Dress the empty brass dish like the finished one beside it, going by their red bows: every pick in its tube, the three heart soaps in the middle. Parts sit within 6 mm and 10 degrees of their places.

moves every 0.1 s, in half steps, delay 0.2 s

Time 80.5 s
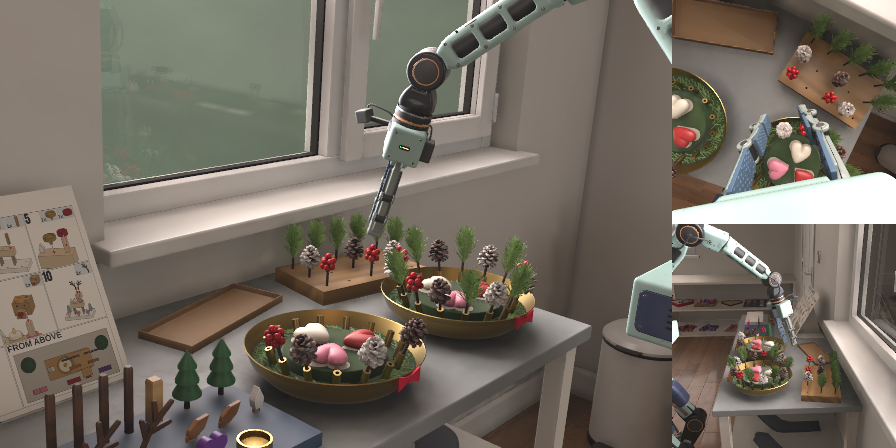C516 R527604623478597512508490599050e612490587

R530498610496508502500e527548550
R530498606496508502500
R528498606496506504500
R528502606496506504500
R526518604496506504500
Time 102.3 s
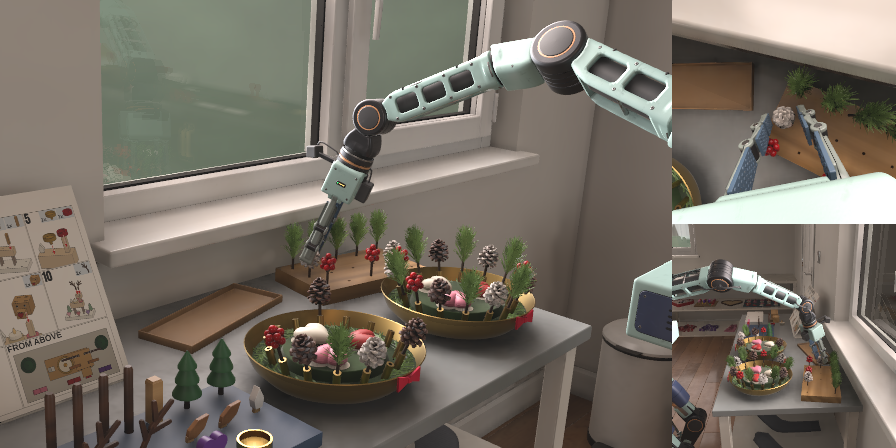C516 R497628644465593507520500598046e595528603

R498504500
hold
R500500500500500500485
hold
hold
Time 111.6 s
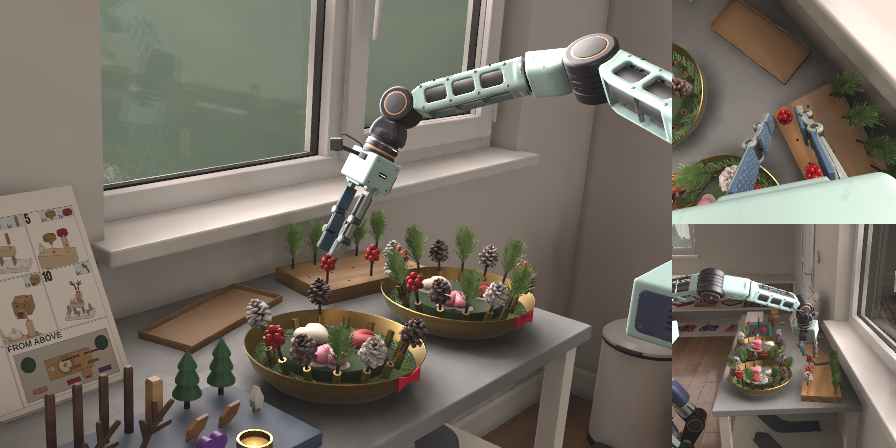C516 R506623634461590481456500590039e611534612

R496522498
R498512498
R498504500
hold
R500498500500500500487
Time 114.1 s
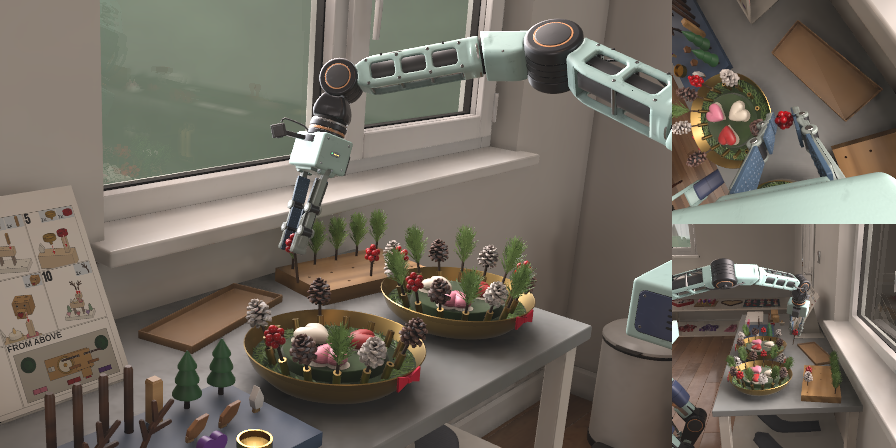C516 R489608594478592467447517583028e590528600

R463500406493494490500
R473512416492494492500
R487526443494494494500
R500532472
R504522492
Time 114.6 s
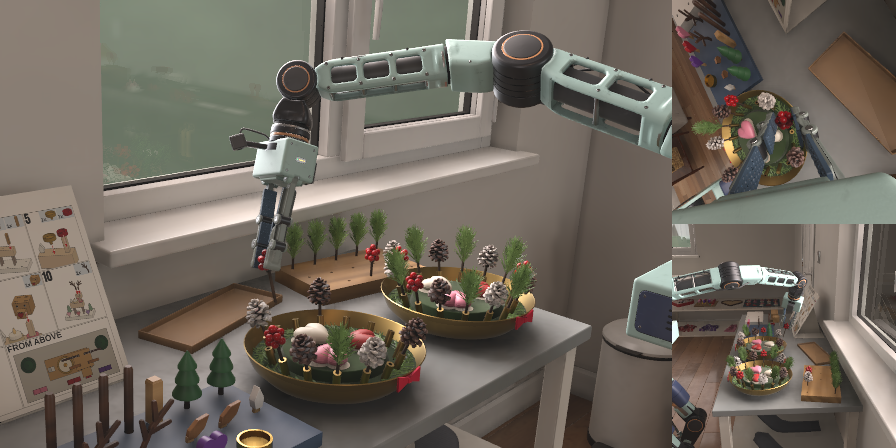C516 R480609570489591460444528578028e575532587

hold
hold
hold
hold
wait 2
R500504498
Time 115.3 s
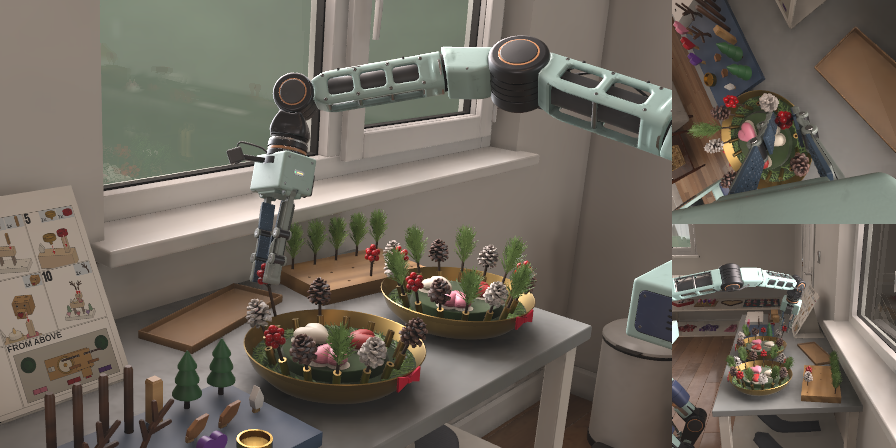C516 R481612569490591460444528578028e574534586

R500508494
R500512494
R502512496
R504512498
R504510498
R502508498
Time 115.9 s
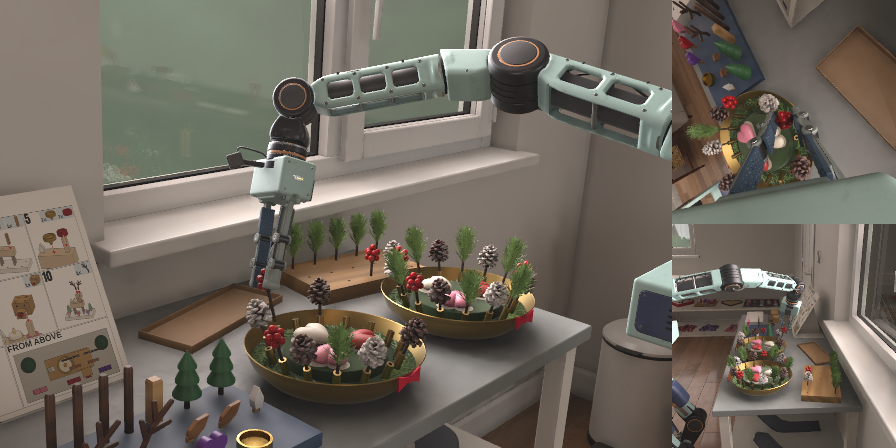C516 R481615567490591460444528578028e574535587

R502508500
hold
hold
hold
R502510498
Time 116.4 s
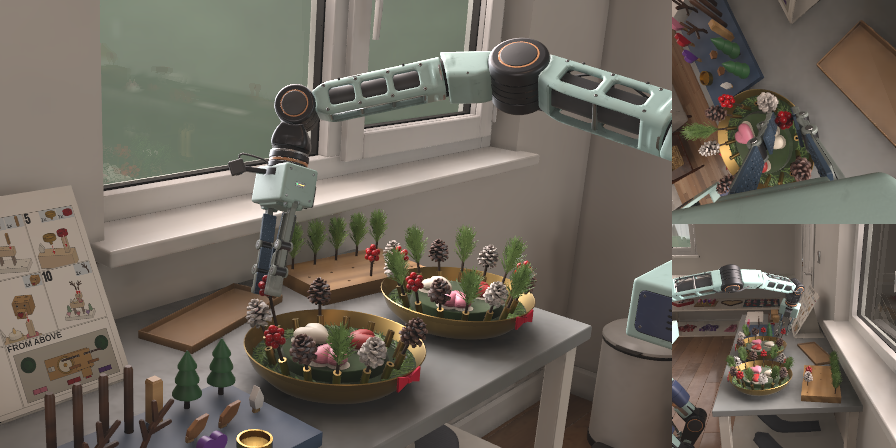C516 R481617567490591460444528578028e574535587

R506520496
R508522496
R506518498500500500511
hold
R500504498
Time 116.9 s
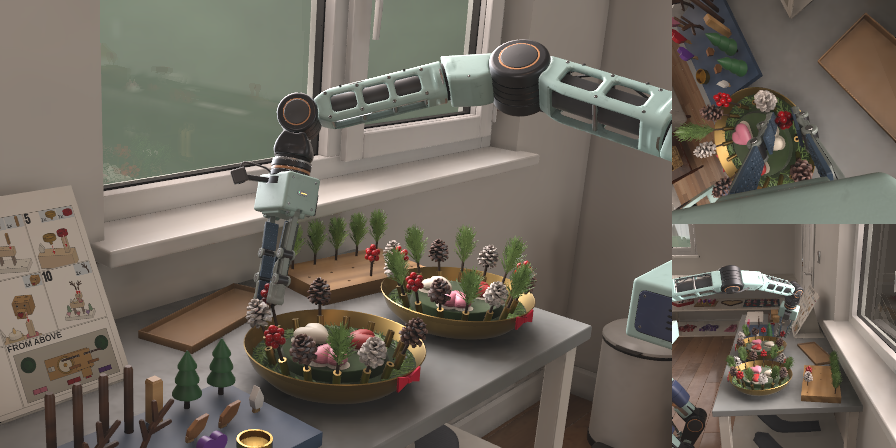C516 R483620567490591460444528578028e575536588

hold
hold
hold
R498480506
R499460516500502500511
R510450543502506502500
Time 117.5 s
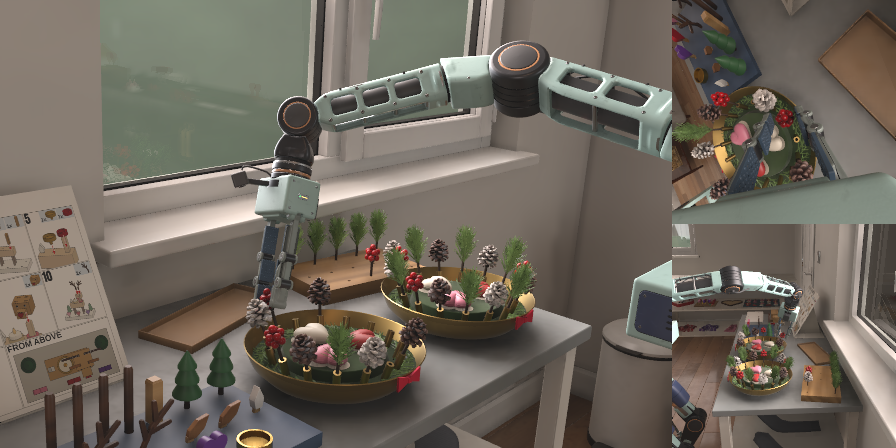C516 R483621567490591460444528578039e575536588

R520454571504512504500e544468535
R533468592506516506500e563472550
R541486596506516508500e565474550
R544496599504516506500
R544498599504516506500
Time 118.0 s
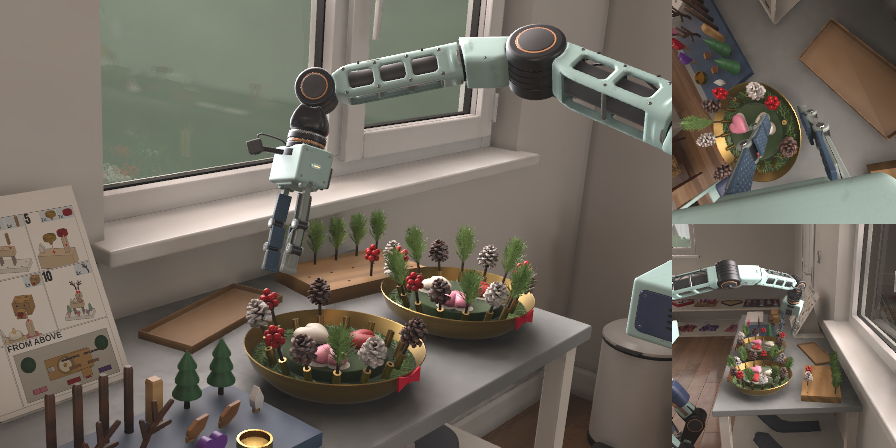C516 R487611581484592463450524583050e584529595

R546498601506518506500
R546496601506518508500
R544496599506516508500
R544496599506516506500
R546496601506516506500e551502525
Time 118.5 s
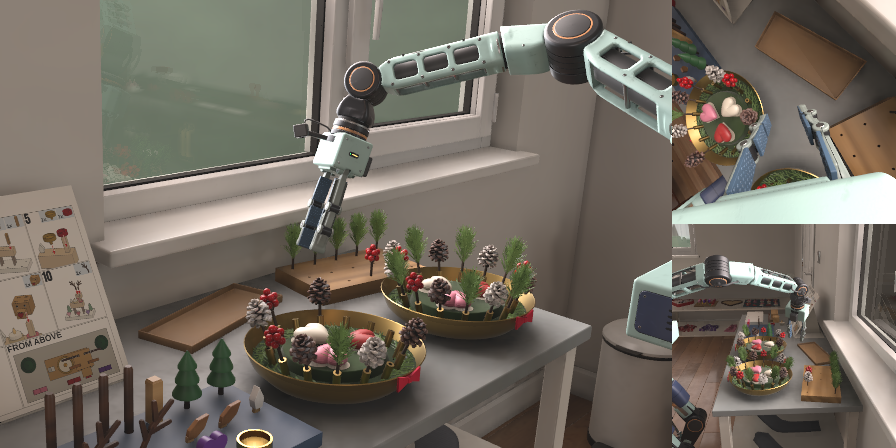C516 R500610611471591472464516592050e604523606

R544498601506516506500e549510525
R544498601504516506500
R544496599504516506500
R546498601506518506500
R544498601506518506500
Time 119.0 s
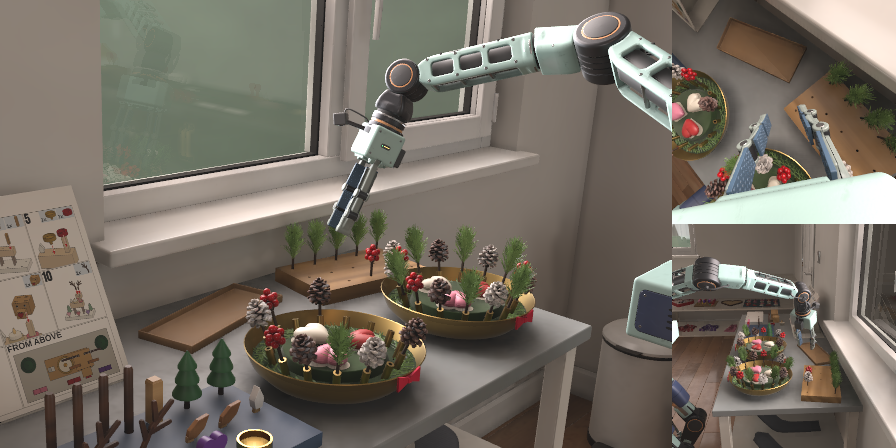C516 R512609638462590481477511597050e617525612

R544498599506516506500
R546498601506518508500
R546498599506518508500
R544498599508516506500
R542500599508516506500
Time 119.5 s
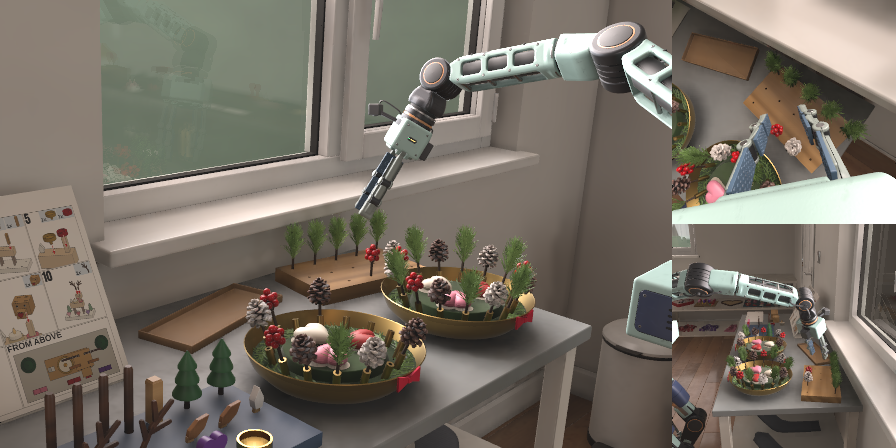C516 R524608663454588491491506599050e623528615

R541506594506516506500
R526518568504514504500
R510528541504510504500
R499520518
hold
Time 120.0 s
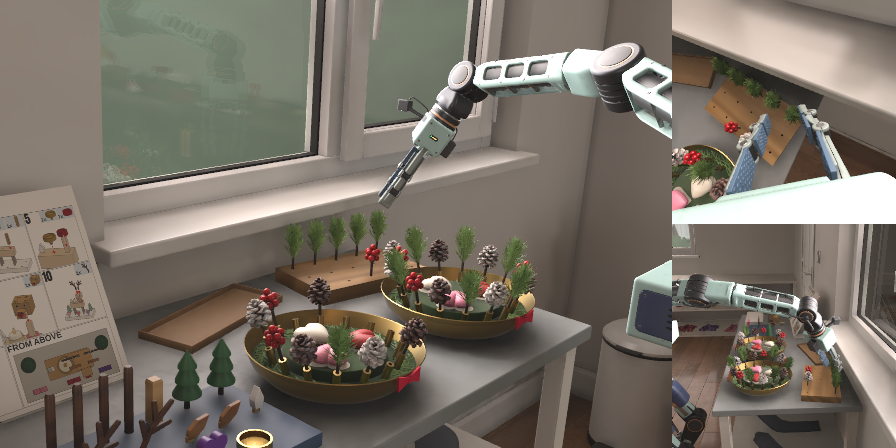C516 R534609687448586502505501600050e624537617

hold
hold
hold
R496512498
R492526498500502500500e500518502
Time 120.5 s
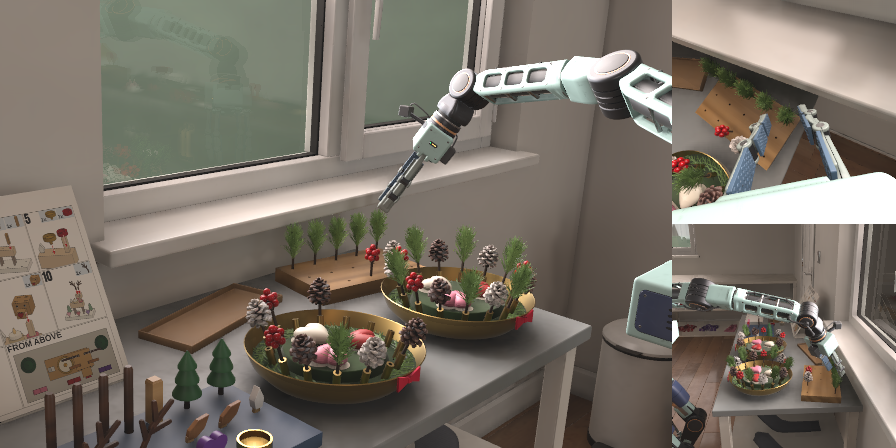C516 R534612689447585504507500600050e624539617

R488540497
R486546499
R488542499
R490532499
R496516502
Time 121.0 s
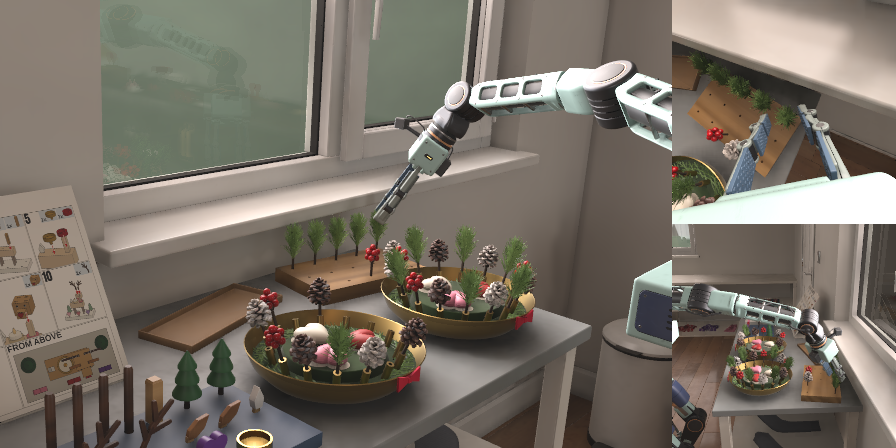C516 R532619689447585504508500600050e622545618

hold
hold
R500500500500500500485
R500500500
hold
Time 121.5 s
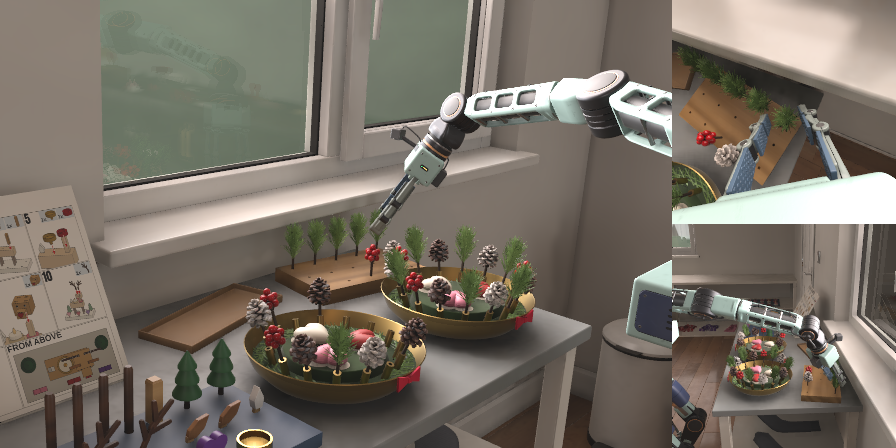C516 R531624689447585504508500600050e620548617

hold
hold
R500500500500500500496
hold
hold
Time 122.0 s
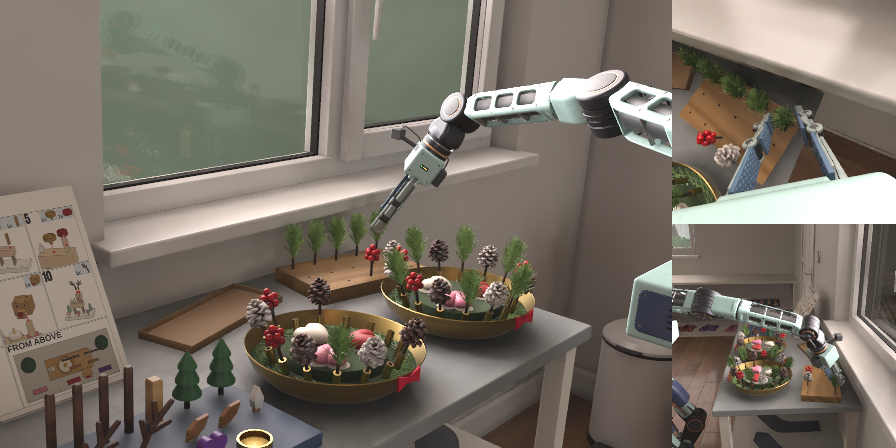C516 R531624689447585504508500600038e620548617

R500482500
R500458500
R500428496498498500500
R499410488496496502500
R494410462494496502500
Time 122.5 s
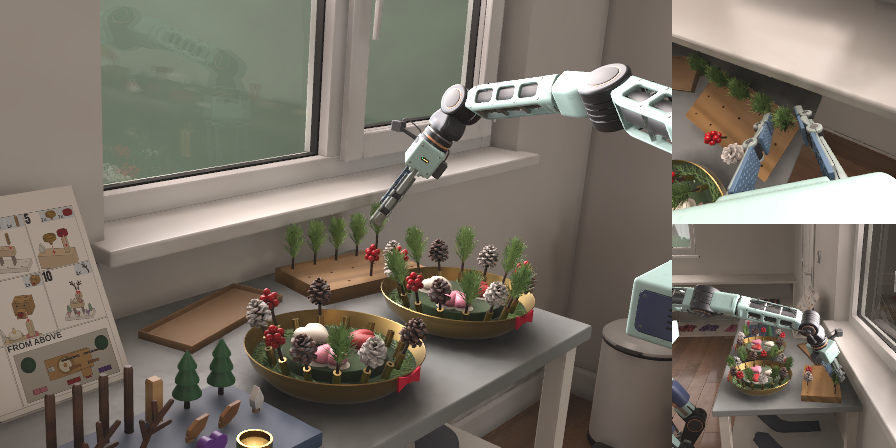C516 R531618689447585504508500600038e621545617

R490426433492496502500
R485450411492494502500
R486472399490494503500e546448495
R484488393490494503500e545458493
R484494393490494503500
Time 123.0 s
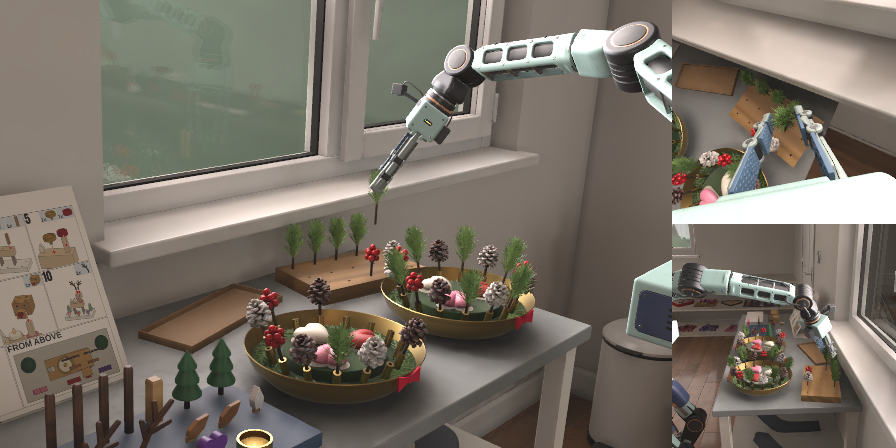C516 R528598670446584496504507600038e631524615

R482498391490492503500
R484498391490492501500
R484498393492494502500
R484498395492494502500
R486496395490494503500
